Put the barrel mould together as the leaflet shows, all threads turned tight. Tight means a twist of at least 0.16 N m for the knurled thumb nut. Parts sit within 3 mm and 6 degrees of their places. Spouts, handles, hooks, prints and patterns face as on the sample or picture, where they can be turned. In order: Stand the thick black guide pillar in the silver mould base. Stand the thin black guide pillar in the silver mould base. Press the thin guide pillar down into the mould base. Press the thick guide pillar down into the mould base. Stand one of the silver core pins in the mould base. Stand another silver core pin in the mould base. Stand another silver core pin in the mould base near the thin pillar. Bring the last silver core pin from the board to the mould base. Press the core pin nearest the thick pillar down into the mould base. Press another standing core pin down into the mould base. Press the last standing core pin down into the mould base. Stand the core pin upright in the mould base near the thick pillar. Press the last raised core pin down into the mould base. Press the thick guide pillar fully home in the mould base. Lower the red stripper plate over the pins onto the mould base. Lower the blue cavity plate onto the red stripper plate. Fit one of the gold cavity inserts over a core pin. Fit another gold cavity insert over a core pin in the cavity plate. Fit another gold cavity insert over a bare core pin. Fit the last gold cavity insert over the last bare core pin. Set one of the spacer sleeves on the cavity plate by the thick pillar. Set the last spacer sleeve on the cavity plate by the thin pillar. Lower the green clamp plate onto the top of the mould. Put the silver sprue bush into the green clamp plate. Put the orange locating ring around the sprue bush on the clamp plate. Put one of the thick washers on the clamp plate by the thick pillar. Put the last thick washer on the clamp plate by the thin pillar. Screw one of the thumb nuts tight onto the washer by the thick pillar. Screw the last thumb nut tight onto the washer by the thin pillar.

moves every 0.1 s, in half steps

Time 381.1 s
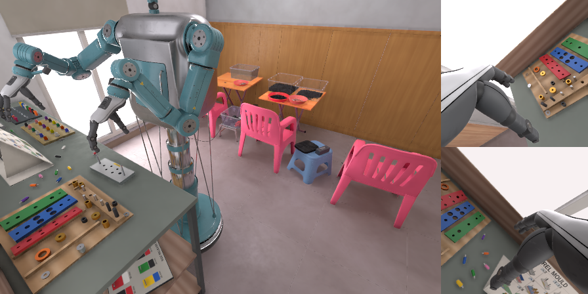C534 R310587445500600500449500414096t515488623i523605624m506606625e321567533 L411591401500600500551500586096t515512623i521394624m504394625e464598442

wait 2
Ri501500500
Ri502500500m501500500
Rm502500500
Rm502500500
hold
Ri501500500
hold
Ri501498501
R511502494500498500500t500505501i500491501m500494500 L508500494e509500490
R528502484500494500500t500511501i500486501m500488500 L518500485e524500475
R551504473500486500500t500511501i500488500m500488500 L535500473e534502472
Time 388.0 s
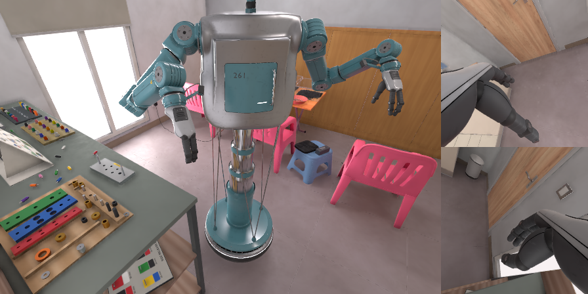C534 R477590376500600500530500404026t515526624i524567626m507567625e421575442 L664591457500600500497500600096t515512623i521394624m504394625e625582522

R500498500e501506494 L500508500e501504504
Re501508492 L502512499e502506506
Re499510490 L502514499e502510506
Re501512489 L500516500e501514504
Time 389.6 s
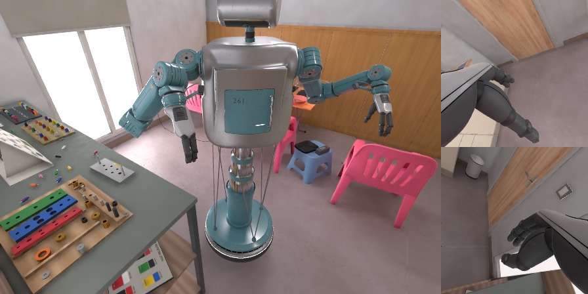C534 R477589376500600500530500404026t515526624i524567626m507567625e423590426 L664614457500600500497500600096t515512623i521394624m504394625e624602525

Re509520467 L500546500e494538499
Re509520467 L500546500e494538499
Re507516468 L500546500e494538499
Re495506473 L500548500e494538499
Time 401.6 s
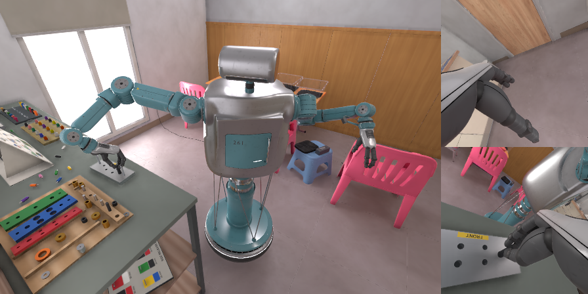C534 R381652443505600501591495542004t516536624i524552625m506557625e396578480 L664656457500600500497500600096t515512623i521394624m504394625e618635524

Rt499514495i498494498m500491496
Rt500516494m500490495
Rt500517494i498494497
Rt500513496i499495498m500492497
R500502500t500504499i500498499m500497499
R500500500t500499500i500501500m499500500
R498500501t500499500i500502500m499501500
R498498501t500498500i500502500m500502500
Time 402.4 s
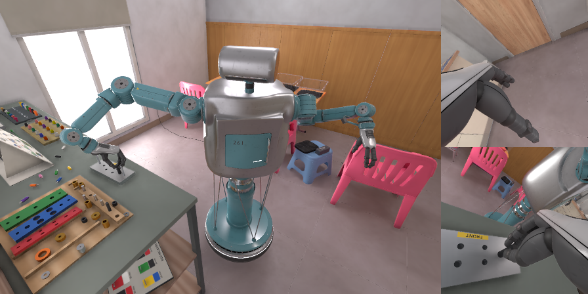C534 R381652443505600501591495542007t516535624i524554625m506559625e396578480 L664656457500600500497500600096t515512623i521394624m504394625e618635524

Rt500498500i500502500m500502500
R500494500t500494500i500507500m500506500
R500478500t499493500i501513500m500508499
R500460497500502500500t499495500i500511500
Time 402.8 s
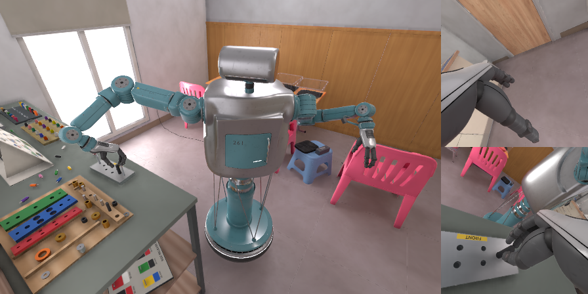C534 R381649443504600501591495542020t515529624i525562625m506565625e397578480 L664656457500600500497500600096t515512623i521394624m504394625e618635524

R504444483500510500500m501503500
R507436465500518500500
R514448439500524500500m500499501
R519468417502528499500m500499500
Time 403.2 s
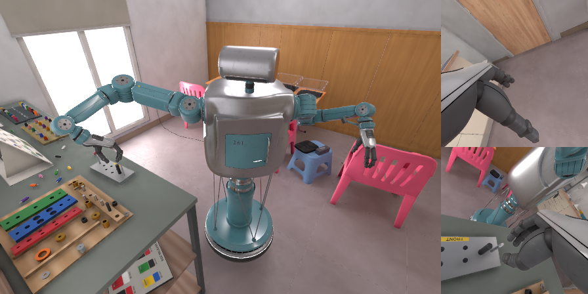C534 R383638436504600501595496531024t515528624i524567625m507567625e397576480 L664656457500600500497500600096t515512623i521394624m504394625e618635524

R522486404500530497500
R521494400499532498500
R522498401500534500500
R522502401500534500500
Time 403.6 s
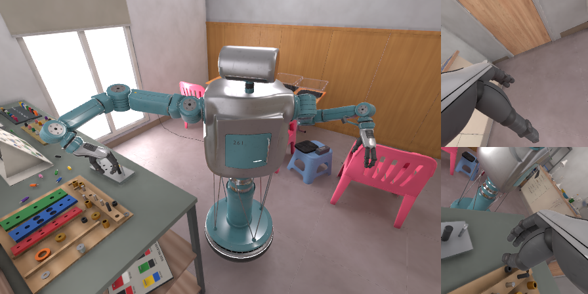C534 R388636413505600500600495505024t515528624i524567625m506566625e394583470 L664656457500600500497500600096t515512623i521394624m504394625e618635524

R522504401500532500500
R520506402500530500500
R520514411499526498500
R517524426499522498500
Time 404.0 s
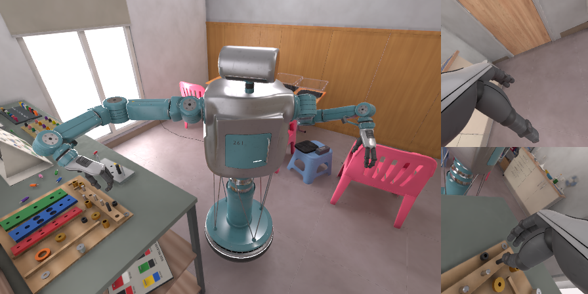C534 R393639393506600500599494484024t515528624i524567625m506566625e393591458 L664656457500600500497500600096t515512623i521394624m504394625e618635524

R511532454500516500500
R505532478498510501500
R501522494
hold
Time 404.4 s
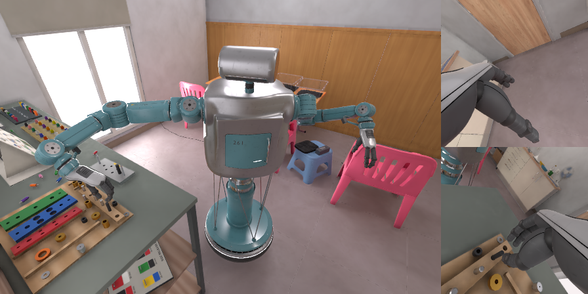C534 R393644388506600499597494478024t515528624i524567625m506566625e393594455 L664656457500600500497500600096t515512623i521394624m504394625e618635524

hold
hold
R500514500
R500528500
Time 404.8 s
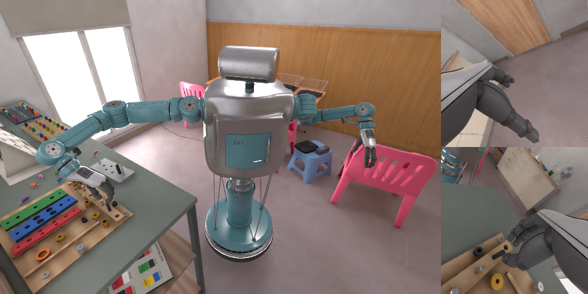C534 R394646388506600499597494478024t515528624i524567625m506566625e393594455 L664656457500600500497500600096t515512623i521394624m504394625e618635524

R498538501
R498538501
R500532500
R500522500
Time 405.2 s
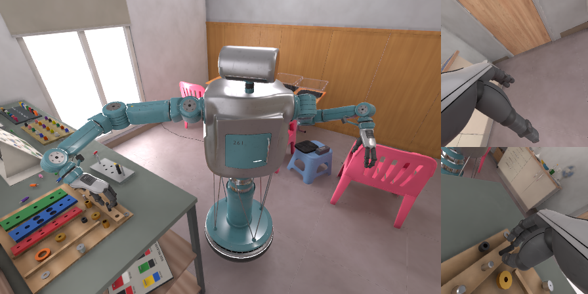C534 R393653388506600499597494478024t515528624i524567625m506566625e393596454 L664656457500600500497500600096t515512623i521394624m504394625e618635524

R500512500
hold
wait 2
Rt500504500i500496500m500495500
hold
